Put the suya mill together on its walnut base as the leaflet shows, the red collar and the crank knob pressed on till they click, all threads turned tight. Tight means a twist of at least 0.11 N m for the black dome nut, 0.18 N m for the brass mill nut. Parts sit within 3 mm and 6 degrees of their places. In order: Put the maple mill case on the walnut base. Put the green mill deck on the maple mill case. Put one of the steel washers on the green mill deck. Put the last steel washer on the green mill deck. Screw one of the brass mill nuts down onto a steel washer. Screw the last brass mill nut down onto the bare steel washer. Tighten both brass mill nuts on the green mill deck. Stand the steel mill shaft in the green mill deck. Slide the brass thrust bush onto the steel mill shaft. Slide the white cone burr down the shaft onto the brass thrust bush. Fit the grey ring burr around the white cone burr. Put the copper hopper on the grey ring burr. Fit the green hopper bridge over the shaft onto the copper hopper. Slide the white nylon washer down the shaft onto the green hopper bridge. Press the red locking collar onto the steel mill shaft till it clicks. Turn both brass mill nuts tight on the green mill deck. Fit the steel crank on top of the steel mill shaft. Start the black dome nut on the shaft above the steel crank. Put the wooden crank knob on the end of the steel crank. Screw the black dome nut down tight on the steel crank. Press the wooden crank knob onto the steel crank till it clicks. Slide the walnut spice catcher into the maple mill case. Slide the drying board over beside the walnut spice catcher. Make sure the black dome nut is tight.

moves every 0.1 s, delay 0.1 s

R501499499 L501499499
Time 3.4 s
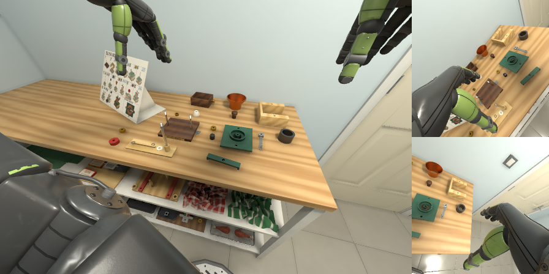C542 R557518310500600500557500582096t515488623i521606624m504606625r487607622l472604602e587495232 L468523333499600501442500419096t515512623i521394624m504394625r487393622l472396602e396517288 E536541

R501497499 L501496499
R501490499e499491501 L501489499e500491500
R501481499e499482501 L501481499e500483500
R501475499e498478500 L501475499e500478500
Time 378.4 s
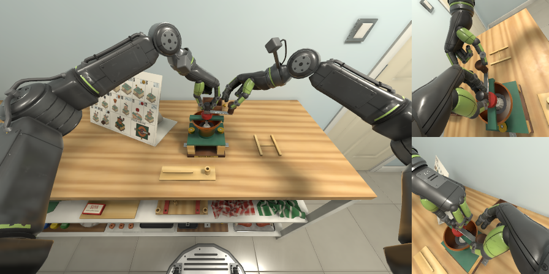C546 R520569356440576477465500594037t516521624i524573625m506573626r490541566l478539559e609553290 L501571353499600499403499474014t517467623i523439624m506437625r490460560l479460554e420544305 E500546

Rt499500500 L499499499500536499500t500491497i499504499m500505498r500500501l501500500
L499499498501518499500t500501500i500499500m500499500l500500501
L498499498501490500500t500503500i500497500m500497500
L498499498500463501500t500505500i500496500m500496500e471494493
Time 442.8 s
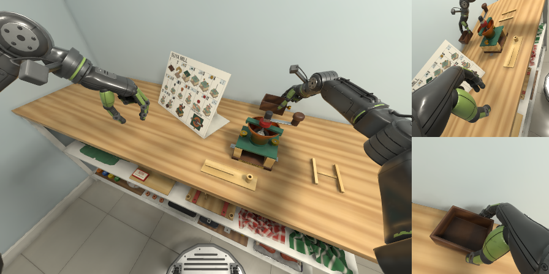C546 R594598403465591521552500585084t515499624i524597625m506597625r490541557l478541552e603556295 L448564328500600501410500457036t515479624i523427625m506427625r490460566l479461559e378548271 E500546

R497446494500514500500
R493447490500514500500
R488453481500515500500e502473494
R483459472500516500500
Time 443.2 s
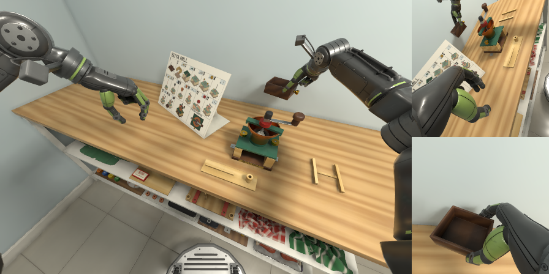C546 R593575402470591528569500572084t515499624i524597625m506597625r490542556l478542551e603546294 L448564328500600501410500457036t515479624i523427625m506427625r490460566l479461559e378548271 E500546

R479468464499518501500
R475475459499518501500
R473480457500517500500
R472482456500516500500
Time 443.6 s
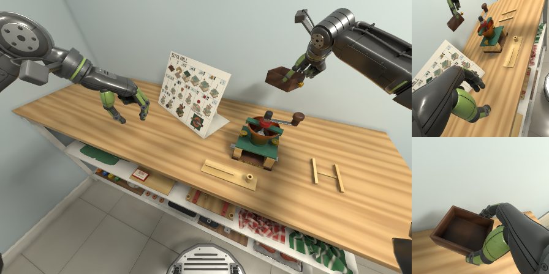C546 R585561387479591535586500551084t515499624i524597625m506597625r490542556l478542551e606537290 L448565328500600501410500457036t515479624i523427625m506427625r490460566l479461559e378548271 E500546

R472483455499515501500e496485498
R471483455499514501500e493482499
R471484455499515501500e489476499
R471485454499515501500e486468497
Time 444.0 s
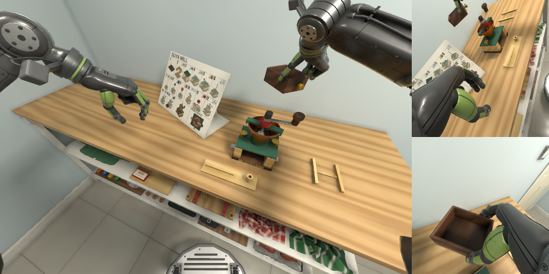C546 R573553368488591540596500529084t515499624i524597625m506597625r490542556l478542551e606530288 L448564328500600501410500457036t515479624i523427625m506427625r490460566l479461559e378548272 E500546

R471489454499515500500e483465495
R470493453498515501500e479463493
R469498453498515501500e476461490
R471500454499514501500e473462489
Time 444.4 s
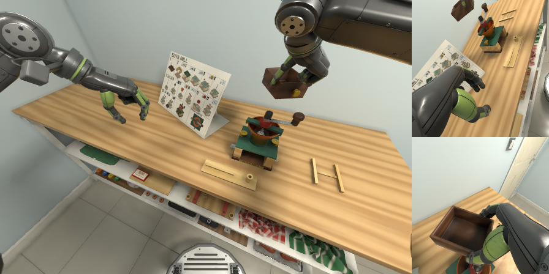C546 R561548349497591542600500506084t515499624i524597625m506597625r490542556l478542551e599515285 L448565328500600501410500457036t515479624i523427625m506427625r490460566l479461559e378548272 E500546

R477501463499512501500e477471491
R483502472498509501500e480479493
R485503476498507501500e480478491
R484503476499506500500e465459471
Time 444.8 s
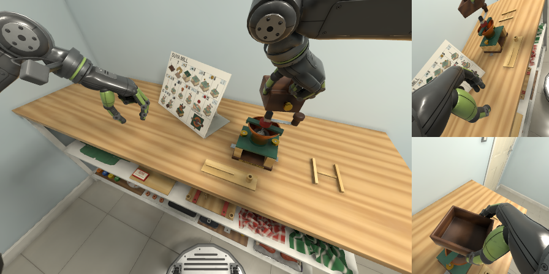C546 R552549333505591542599501488084t515499624i524597625m506597625r490542556l478542551e590502281 L448564328500600501410500457036t515479624i523427625m506427625r490460566l479461559e379548272 E500546

R481502470499509500500e440441446
R478500461500512501500e425446436
R475504458500515501500e420465440
R479509466500515501500e431484457
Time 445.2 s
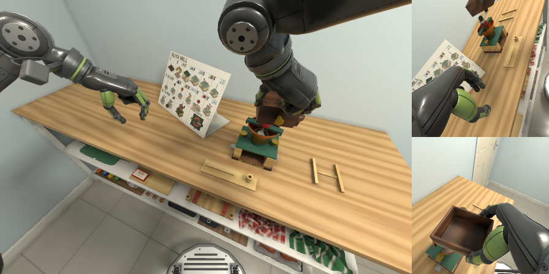C546 R543551320510591540597500474084t515499624i524597625m506597625r490542556l478542551e567481261 L448565328500600501410500457036t515479624i523427625m506427625r490460566l479461559e378548272 E500546

R490507483499509501500e463496481
hold
Rt502524501i499487502r499501500
hold
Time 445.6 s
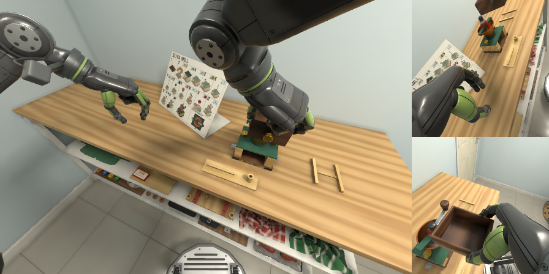C546 R538554311516591538592501460084t515499624i524597625m506597625r490542556l478542551e549477250 L449565329500600501410500457036t515479624i523427625m506427625r490460566l479461559e380548273 E500546

hold
B499501498
B498504491
B496508482
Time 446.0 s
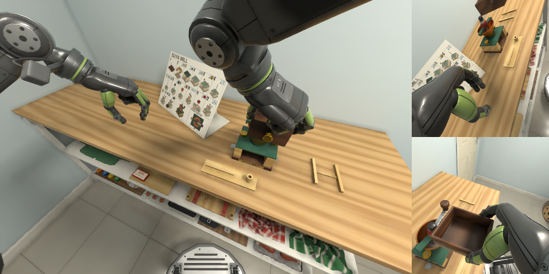C546 R538554311515592537592501461084t515498624i523597625m506597625r490543556l478542551e548477250 L448565328500600501410500457036t515479624i523427625m506427625r490460566l479461559e378548272 E500546

B494512473
B493516465
B491519457
B490523449
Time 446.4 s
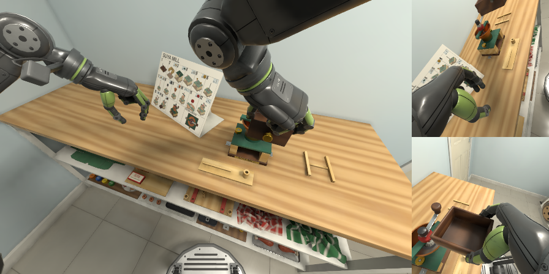C546 R538554311515592537592501461084t515498624i523597625m506597625r490543556l478542551e548477250 L448565328500600501410500457036t515479624i523427625m506427625r490460566l479461559e378548272 E500546

B488526442
B487528437
B487530432
R501499499501500500500 B486533427
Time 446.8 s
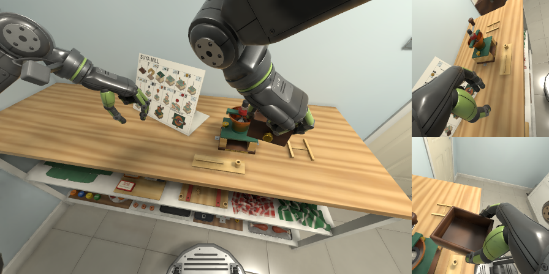C546 R538554311515592537592501461084t515498624i523597625m506597625r490543556l478542551e549477250 L448565328500600501410500457036t515479624i523427625m506427625r490460566l479461559e378548272 E500546

B485534424
B485535422
B485536420
B485537419
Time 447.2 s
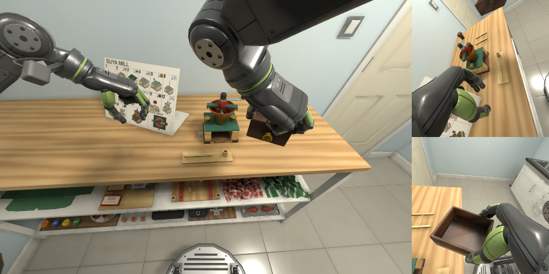C546 R538554311515591538592501461084t515498624i523597625m506597625r490543556l478542551e548477250 L448565329500600501410500457036t515479624i523427625m506427625r490460566l479461559e379548272 E500546

B485536420
B485535421
B485534424
B486533428
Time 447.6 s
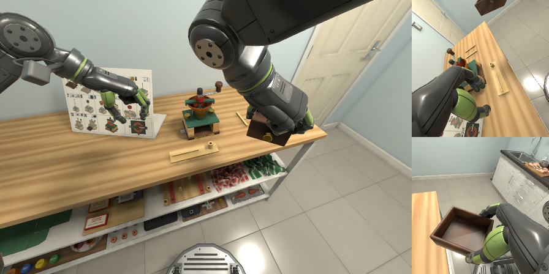C546 R538554311515591538592501461084t515498624i523597625m506597625r490543556l478542551e549477250 L448565329500600501410500457036t515479624i523427625m506427625r490460566l479461559e379548272 E500546

B487530433
B488528438
B489525444
B490522450
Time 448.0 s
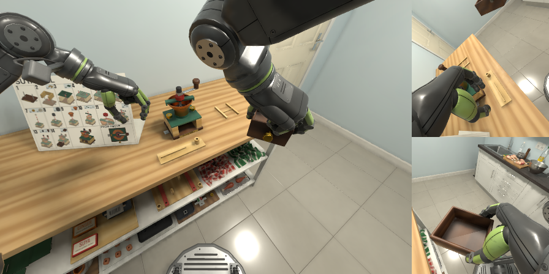C546 R538554311515591538592501461084t515498624i523597625m506597625r490543556l478542551e549477250 L448565329500600501410500457036t515479624i523427625m506427625r490460566l479461559e379548273 E500546

B491518458
B493515466
B495511474
B496508483
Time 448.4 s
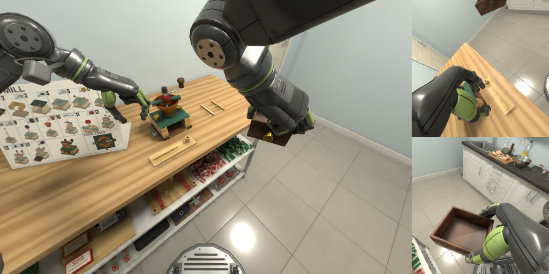C546 R538554311515591538592501461084t515498624i523597625m506597625r490543556l478542551e549477250 L449565329500600501410500457036t515479624i523427625m506427625r490460566l479461559e379548273 E500546

B498504492
hold
hold
L510510508500497500500t500502500i500498500m500498500
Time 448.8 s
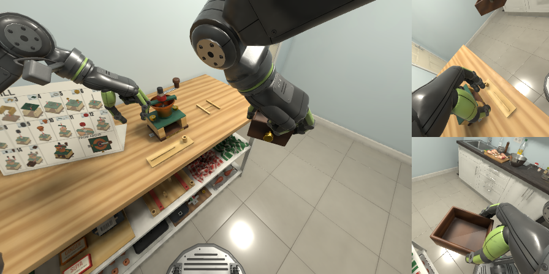C546 R538554311515591538592501461084t515498624i523597625m506597625r490543556l478542551e549477250 L449565329500600501410500457036t515479624i523427625m506427625r490460566l479461559e379548273 E500546

L517521516500494500500
L523529522500492500500
L526532526500491500500
L527534527500490500500
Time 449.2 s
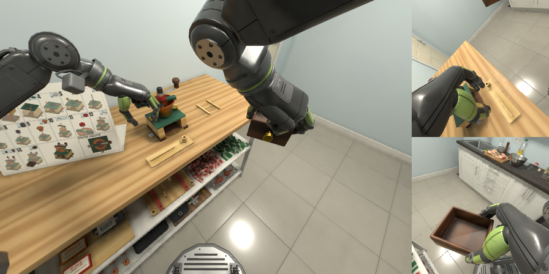C546 R538554311515591538592501461084t515498624i523597625m506597625r490543556l478542551e549477250 L454573335500600500413500450040t515480624i523426625m506426625r490460566l479461559e382550277 E500546

L528534527501490500500
L528534527501490500500
L527533527501490500500e521508521
L524530524501490500500
